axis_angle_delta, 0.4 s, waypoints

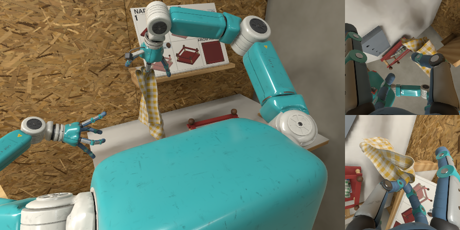R 482 -51 374, 58 2 -82, 72 -49 50, 0, tips 0 0 121, 75 0 122, 0 8 123, -77 0 121. L 475 162 155, 2 -91 -41, 100 2 -1, 46, tips 0 30 123, 90 0 114, 0 -30 123, -92 0 112. Base. Camera -248 178 603, 80 -35 -49, -42 -91 -4

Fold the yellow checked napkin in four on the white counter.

right position: 0.0 -0.1 0.0; rotation: -0.11 -0.97 -0.22 0.1; thumb: 0.0 3.3 -3.5; index: 0.0 0.0 0.0; middle: 0.0 -4.4 -5.8; ring: 0.0 0.0 0.0
left position: -1.0 -0.8 0.4; rotation: 0.67 -0.70 -0.24 10.0; gripper: 2.8; thumb: 0.0 -0.5 0.0; index: 0.6 0.0 -0.6; middle: 0.0 0.5 0.0; ring: -0.4 0.0 -0.4
base: 0.0 0.0 0.0
